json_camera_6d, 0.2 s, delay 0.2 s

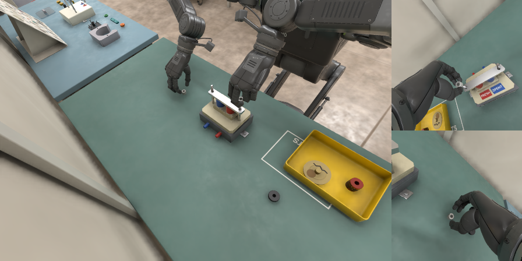R -53 -175 810, 13 55 83, -72 63 -30, 30, tips 15 24 124, 24 69 125, 6 70 126, -10 40 66, -21 39 59. L 129 -91 573, 13 54 83, 72 -63 30, 9, tips 15 -34 124, 24 -59 125, 6 -57 125, -10 -42 56, -22 -42 51. Base. Camera 606, -13 -55 -83
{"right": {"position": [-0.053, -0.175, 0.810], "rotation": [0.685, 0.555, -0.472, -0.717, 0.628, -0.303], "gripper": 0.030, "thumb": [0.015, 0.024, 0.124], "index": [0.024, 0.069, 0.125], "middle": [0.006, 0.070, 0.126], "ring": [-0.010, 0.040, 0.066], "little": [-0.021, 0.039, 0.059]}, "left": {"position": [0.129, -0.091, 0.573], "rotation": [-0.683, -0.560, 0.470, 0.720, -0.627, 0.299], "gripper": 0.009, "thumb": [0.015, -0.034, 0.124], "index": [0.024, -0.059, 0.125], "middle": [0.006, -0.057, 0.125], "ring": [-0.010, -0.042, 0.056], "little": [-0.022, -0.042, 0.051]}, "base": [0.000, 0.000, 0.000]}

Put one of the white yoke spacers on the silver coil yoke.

{"right": {"position": [-0.049, -0.162, 0.827], "rotation": [0.686, 0.554, -0.471, -0.716, 0.628, -0.304], "gripper": 0.027, "thumb": [0.016, 0.026, 0.124], "index": [0.024, 0.068, 0.125], "middle": [0.006, 0.068, 0.125], "ring": [-0.010, 0.041, 0.066], "little": [-0.021, 0.040, 0.059]}, "left": {"position": [0.132, -0.085, 0.583], "rotation": [-0.683, -0.560, 0.470, 0.720, -0.627, 0.298], "gripper": 0.000, "thumb": [0.016, -0.045, 0.121], "index": [0.022, -0.052, 0.123], "middle": [0.006, -0.054, 0.123], "ring": [-0.011, -0.042, 0.056], "little": [-0.021, -0.041, 0.051]}, "base": [0.000, 0.000, 0.000]}
